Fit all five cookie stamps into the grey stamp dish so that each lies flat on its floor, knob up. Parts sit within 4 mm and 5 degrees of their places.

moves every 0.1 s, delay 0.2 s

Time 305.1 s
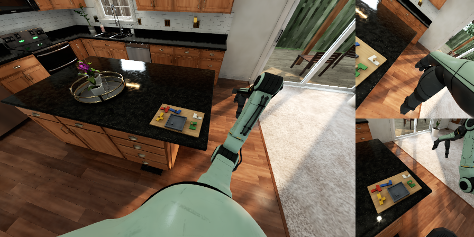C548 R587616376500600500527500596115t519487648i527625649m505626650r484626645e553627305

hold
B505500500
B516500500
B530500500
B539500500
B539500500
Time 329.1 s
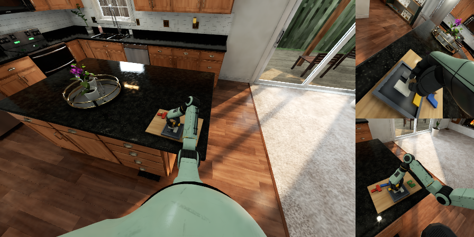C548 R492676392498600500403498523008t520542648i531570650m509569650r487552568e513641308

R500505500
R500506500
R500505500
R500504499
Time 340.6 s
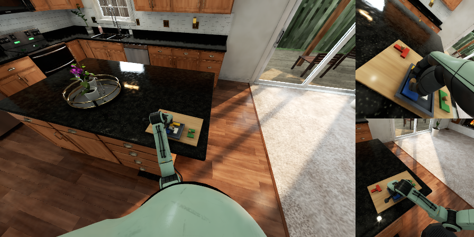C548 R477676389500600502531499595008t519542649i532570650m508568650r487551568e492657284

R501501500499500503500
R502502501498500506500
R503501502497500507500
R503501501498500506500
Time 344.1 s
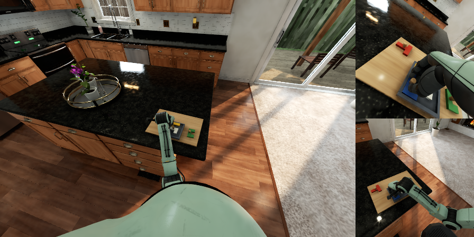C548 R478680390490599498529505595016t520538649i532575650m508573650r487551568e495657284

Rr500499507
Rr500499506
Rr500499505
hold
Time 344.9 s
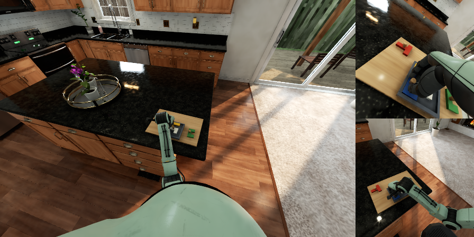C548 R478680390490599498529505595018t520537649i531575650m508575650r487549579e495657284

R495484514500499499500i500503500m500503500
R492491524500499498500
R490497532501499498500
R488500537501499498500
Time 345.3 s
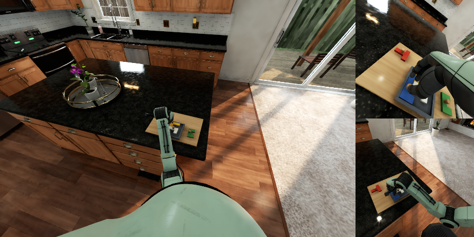C548 R477671393491600498529505596023t519535649i531577650m508577650r487549580e493654290

R487500539501500497500
R487499540501500497500
R487500540502499498500
R488504538502499498500
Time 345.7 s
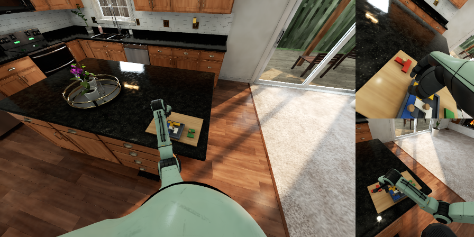C548 R472671408495600498528504596024t519534649i531578650m508578650r487549580e489645302

R488508536502500498500
R489509531502500498500
R491508526502499498500
R495505516
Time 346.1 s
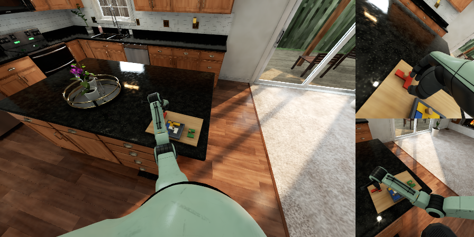C548 R467673425498600498527502596024t519534649i531578650m508578650r487549580e485633314

hold
R500501500
hold
hold
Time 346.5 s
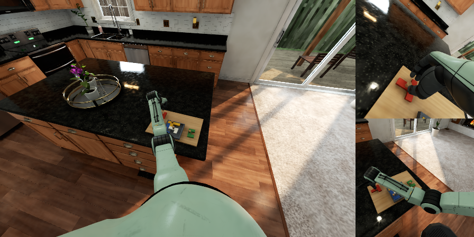C548 R464675432500600499526501596024t519534649i531578650m508578650r487549580e483626320

R500506500
R500515500t500501500i500499500m500499500
R500517500t500503500
R500513500t500501500
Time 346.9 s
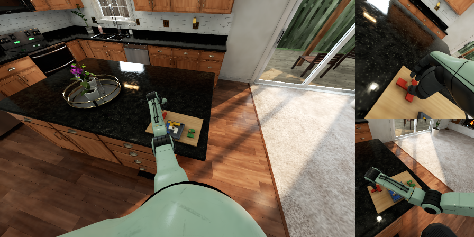C548 R464676432500600500526500596024t519534649i531578650m508578650r487549580e483626319

R500508500
Ri500499500m500499500
hold
Rt500501500
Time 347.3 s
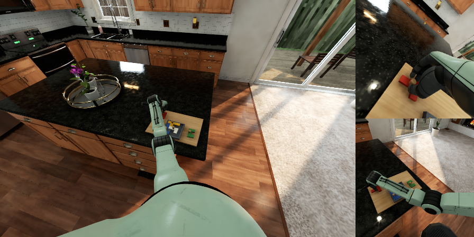C548 R464682432500600500526500596022t519536649i531577650m508577650r487549580e483627319

Rt500504500i500496500m500496500
Rt500505500i500495500m500495500
Rt500505500i500495500m500495500
Rt500505500i500495500m500495500
Rt500505500i500495500m500495500
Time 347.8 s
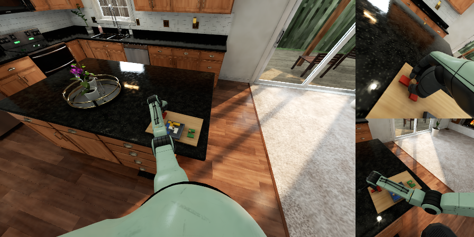C548 R464682432500600500527500596015t520539649i531573650m508573650r487549580e483627319

Rt500499500i500494500m500500499
Rt500504499i499498499m500498499
Rt501508497i499498498m499496498r500500497
Rt501510497r500500496
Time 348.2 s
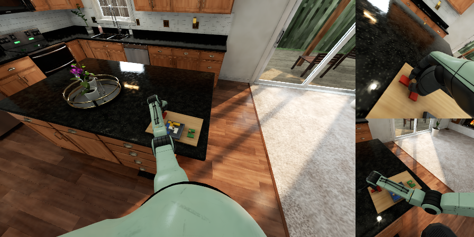C548 R464682433500600500527500596010t520541649i531569651m508570651r487549580e483627319

Rt501508498m500497499
R501495500t500506498r500500497
R501488500r500500497
R500478500r500500497
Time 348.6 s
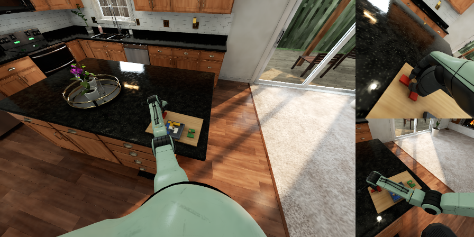C548 R464682432500600500527500596008t520542649i531570650m508570650r487549576e483627319

R500471499r500500497
R500477500t500507498i499497499r500501497
R500490500t500508498i499496499m500496498r500501497
Rr500501497
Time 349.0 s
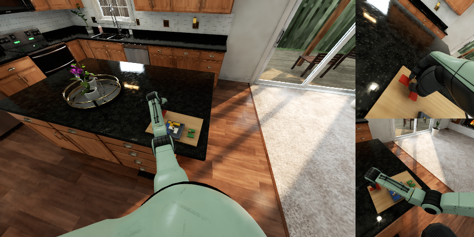C548 R464673432500600500527500596009t520542648i531570650m508570650r487549573e483626319

Rr500501498
Rr500501498
R506495494m499496498r500502499
R514489486500501499500
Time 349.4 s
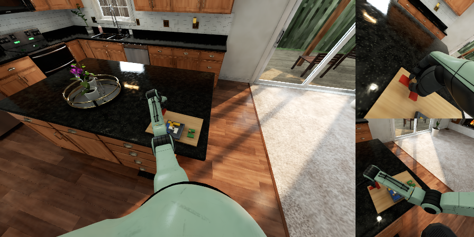C548 R464671432500600500527500596008t520542648i531569650m509570650r487550569e483626320

R523491476r500501499
R530496469500501500500t501508498
R534500465500501500500
R535501465499502499500i499496499
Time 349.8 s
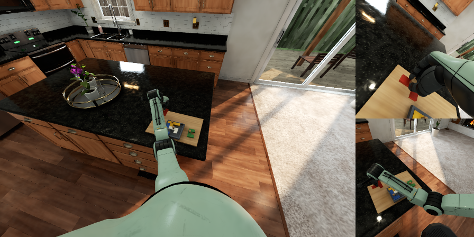C548 R470668427501600500527499596008t519542648i531569650m508570650r487552568e486632315

R534501465
R534501465499501499500
R533501466499501499500
R529502469499502499500
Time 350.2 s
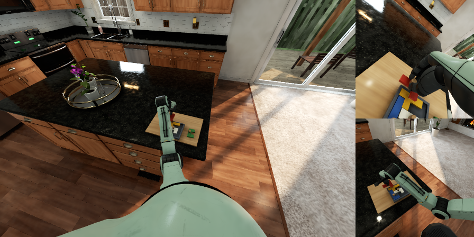C548 R485668412501600501529499596008t520542648i531570650m508570650r487552567e493645303

R524502476
R518502483
R510507490t500507498
R503515496t500505498i499497499m500497499r500500501
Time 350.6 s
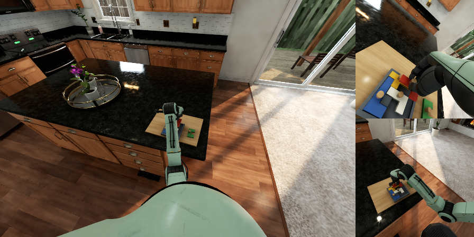C548 R497668399502600501531498595008t520542649i531569650m508570650r487552567e499653293

R501517500r500499501
R500516500
R500511500t500506499i500497499r500499501
hold
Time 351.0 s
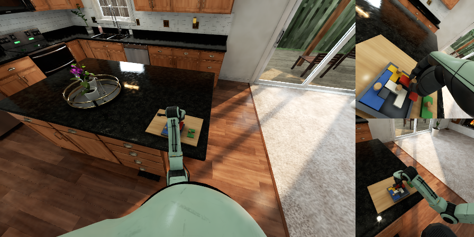C548 R500673396502600500531499595009t519542648i530569650m508570650r487552568e500655289

hold
hold
R500501500500501500500
R500503499
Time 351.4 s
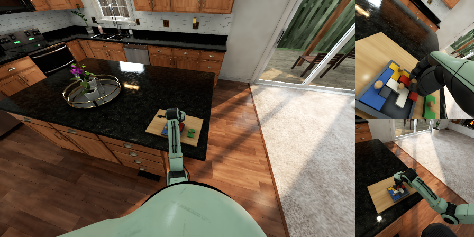C548 R500676396502600500531499595009t519542649i531569650m508570650r487551569e500655288

R499503499501501499500
R499503500
R499502500500500500500
R498501500
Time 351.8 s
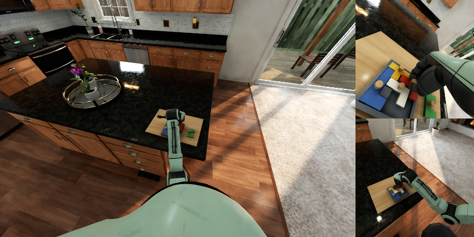C548 R500677396503600501533498595009t519542649i531569650m508570650r487551569e500656287

R499501500
R500502500
R500504499
R500504500
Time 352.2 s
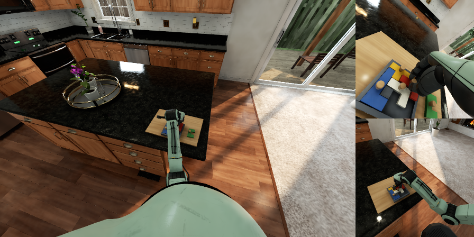C548 R499678396503600501533498595009t519542649i531569650m508570650r487551569e500656287

R501505500
R501505501
Rt501509497
Rt501510497i499497499r500501499
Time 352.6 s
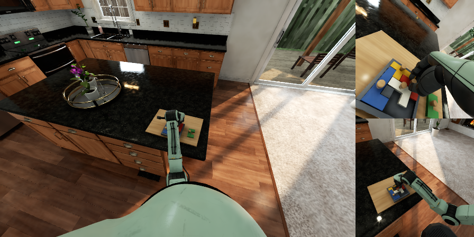C548 R499679396503600501533498595009t519541649i531568650m508569649r487551569e500656287

Rt501511497
Rt500510497
hold
R501498500
R501494500
R500495500
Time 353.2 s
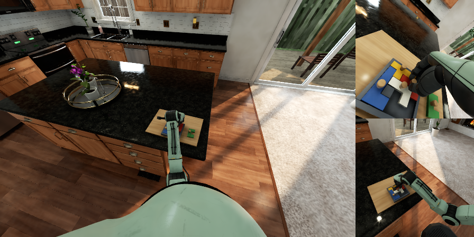C548 R499680396503600501533498595008t519541649i531568649m508569649r487552568e500656287

Rt501506498i499497499m500498499
hold
R500499500r500499501
hold
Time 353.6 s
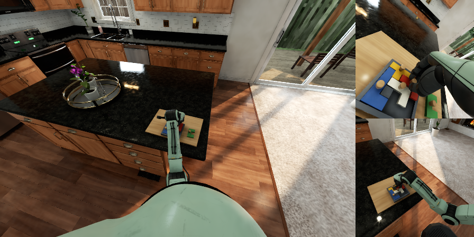C548 R499678396503600501533498595008t519542648i531569650m508570650r487552568e500656287

R500500500500501500500
R500500499500503500500
R500500500499502501500
R500501501498500502500
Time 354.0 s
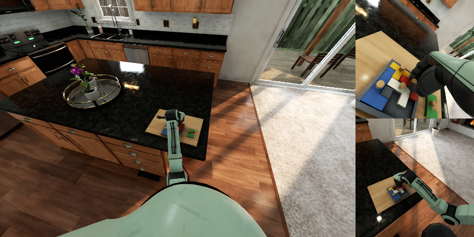C548 R499678396503600501533498594009t519542648i530569650m508570650r487551569e500656287

R501503501498500501500
R501505501
R500504501
R500503500
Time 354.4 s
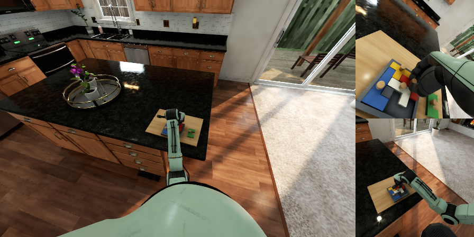C548 R499679396501600499535501594009t519542648i530569650m508570650r487551569e500655288

R500502500
hold
hold
Rt500505499i500498499
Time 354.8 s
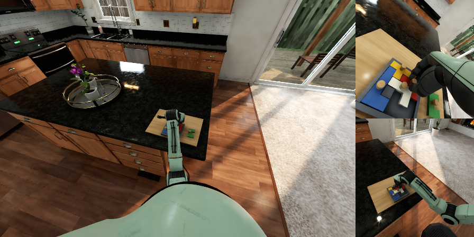C548 R499680396501600498535501594009t519542648i530569650m508570650r487551569e500655288

Rt500502500i500499500m500499500
Rt500499500i500501500m500501500
hold
Rt500499500i500501500m500501500
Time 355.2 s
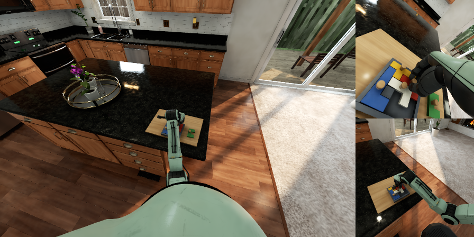C548 R499680396501600499535501594009t519541648i531570650m508570650r487551569e500655288

Rt500499500i500501500m500501500
Rt500497500i500503500m500503500
Rm500504500
Rm500503500
Ri500502500r500498505
Rr500499506
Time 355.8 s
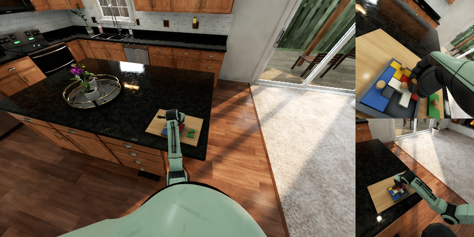C548 R499680396501600498535501594016t519538648i531573650m508574650r487551569e500655288

Rt501500500r500499507
Rr500499506
hold
Rr500500503
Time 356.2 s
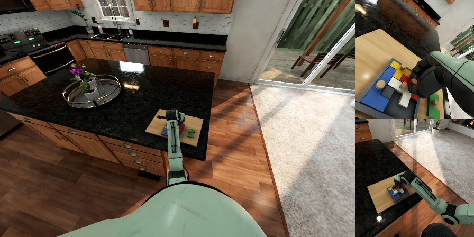C548 R499680396501600498535501594018t519537648i531575650m508575650r487549575e500655288

R501498500
R501488500r500500501
R501477500t500498500i500502500m500502500
R506477497t500497500i500503500m500503500
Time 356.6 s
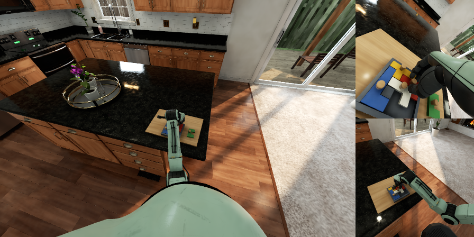C548 R500680396501600498535501594018t520537648i531575650m508575650r487549579e500655288

R514484492500499501500
R523492487
R531498484500499500500
R536503482500499500500
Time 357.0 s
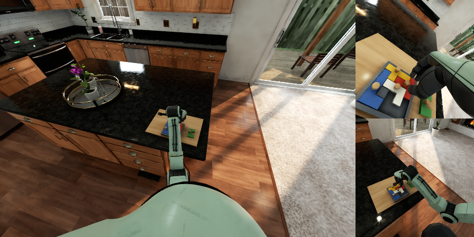C548 R503671394501600499534501594023t519535648i531577650m508578650r487548580e501655290

R536506481501499500500
R531509483501499500500
R523511487500499500500
R512507494
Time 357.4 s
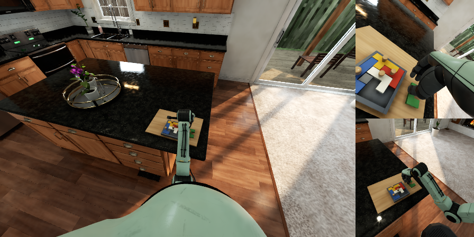C548 R517672387500600500533500594024t519535648i531578650m508578650r487548580e507658283

hold
R500500500
hold
R500501500
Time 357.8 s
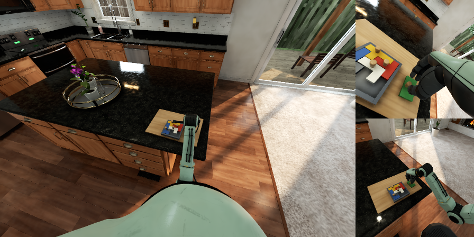C548 R523675383500600500532500595024t519535648i531578650m508578650r487548580e509660279

R500509500
R500516500t500502500i500499500m500498500
R500516500t500503500
R499512500t501507499i500497499m500497499r500500497
